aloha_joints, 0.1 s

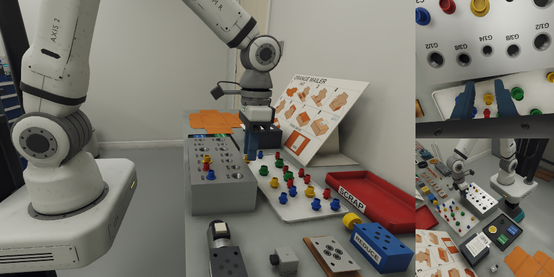R joints -1 14 117 0 50 3, 495 7 907, -1 0 -100, 4 100 0, 27. Torso joints 395. Base. Camera 350 -456 1114, 8 94 -34, 100 -8 1
[-0.015, 0.245, 2.042, 0.003, 0.865, 0.050, 0.25, 0.395, 0.000, 0.000, 0.000]

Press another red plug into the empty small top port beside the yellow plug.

[-0.005, 0.360, 1.918, 0.003, 0.874, 0.084, 0.25, 0.395, 0.000, 0.000, 0.000]
